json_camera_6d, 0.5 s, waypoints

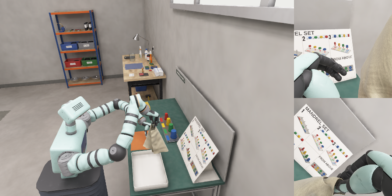R 43 161 1181, 5 89 46, 99 -10 8, 0, tips 13 36 106, 18 43 106, 4 41 106. L 32 267 1352, 11 92 -37, -99 9 -8, 52, tips 13 -7 104, 18 -72 105, 3 -72 105. Base. Camera 1131, -4 -89 -45
{"right": {"position": [0.043, 0.161, 1.181], "rotation": [-0.118, -0.447, 0.887, 0.992, -0.098, 0.082], "gripper": 0.000, "thumb": [0.013, 0.036, 0.106], "index": [0.018, 0.043, 0.106], "middle": [0.004, 0.041, 0.106]}, "left": {"position": [0.032, 0.267, 1.352], "rotation": [0.041, -0.380, -0.924, -0.993, 0.088, -0.081], "gripper": 0.052, "thumb": [0.013, -0.007, 0.104], "index": [0.018, -0.072, 0.105], "middle": [0.003, -0.072, 0.105]}, "base": [0.000, 0.000, 0.000]}

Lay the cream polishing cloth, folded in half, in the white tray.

{"right": {"position": [0.043, 0.161, 1.181], "rotation": [-0.118, -0.447, 0.887, 0.992, -0.099, 0.082], "gripper": 0.001, "thumb": [0.015, 0.057, 0.097], "index": [0.017, 0.029, 0.100], "middle": [0.004, 0.034, 0.102]}, "left": {"position": [0.028, 0.240, 1.363], "rotation": [0.041, -0.380, -0.924, -0.993, 0.089, -0.080], "gripper": 0.052, "thumb": [0.013, -0.006, 0.104], "index": [0.018, -0.072, 0.105], "middle": [0.003, -0.072, 0.105]}, "base": [0.000, 0.000, 0.000]}
